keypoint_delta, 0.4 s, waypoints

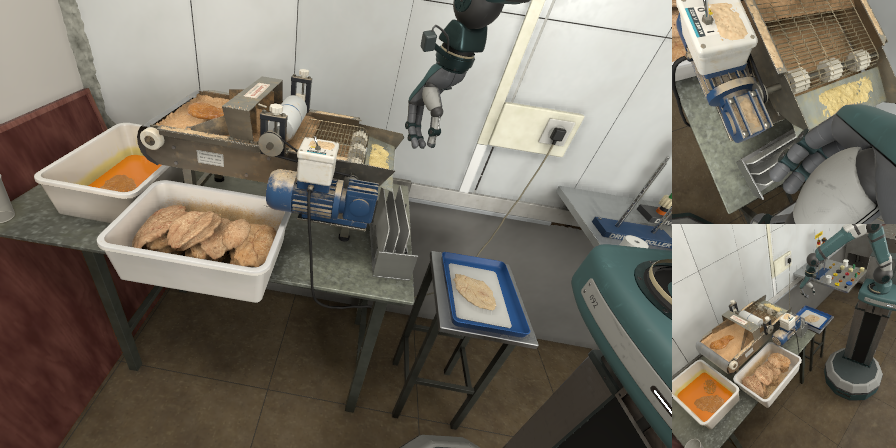R 205 277 656, 12 88 -45, -29 46 83, 30, tips 15 24 124, 21 69 125, 4 69 125. Base. Camera 1465, 7 60 79, 99 -12 0

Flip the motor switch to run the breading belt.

R385484518485491488495493480t500500500i500500500m500500500 B500500500
